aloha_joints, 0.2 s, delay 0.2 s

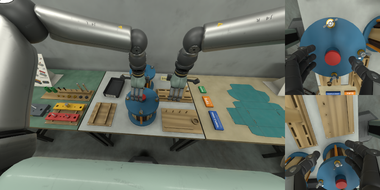R joints 128 28 -127 111 -63 25 -4, 500 -158 246, 0 -1 -100, -99 13 0, 59, tips 0 -39 145, 23 37 146, 0 38 147, -23 38 146. L joints 118 15 -113 102 -69 23 -13, 500 43 236, 0 0 -100, 99 -15 0, 78, tips 0 49 145, 23 -47 146, 0 -47 147, -23 -48 146. Torso joints 767. Base. Camera 131 3 680, 63 4 -78, 5 -100 0
[2.051, 0.267, -1.974, 1.786, -1.209, 0.393, -0.224, 0.62, 0.000, 0.049, 0.145, 0.023, -0.047, 0.146, 0.000, -0.047, 0.147, -0.023, -0.048, 0.146, 2.237, 0.482, -2.213, 1.938, -1.096, 0.437, -0.075, 0.47, 0.000, -0.039, 0.145, 0.023, 0.037, 0.146, 0.000, 0.038, 0.147, -0.023, 0.038, 0.146, 0.767, 0.000, 0.000, 0.000]

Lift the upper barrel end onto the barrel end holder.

[2.030, 0.220, -1.945, 1.746, -1.227, 0.393, -0.081, 0.63, 0.000, 0.050, 0.145, 0.023, -0.048, 0.146, 0.000, -0.047, 0.147, -0.023, -0.048, 0.146, 2.248, 0.525, -2.228, 1.947, -1.113, 0.431, -0.245, 0.47, 0.000, -0.040, 0.145, 0.023, 0.038, 0.146, 0.000, 0.038, 0.147, -0.023, 0.038, 0.146, 0.767, 0.000, 0.000, 0.000]
